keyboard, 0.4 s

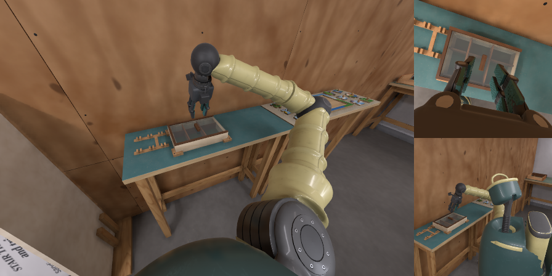R -41 287 557, -15 91 38, 92 0 38, 44. Camera 457, 0 62 78, 100 0 0

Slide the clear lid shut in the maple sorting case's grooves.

> d4 r14 s10
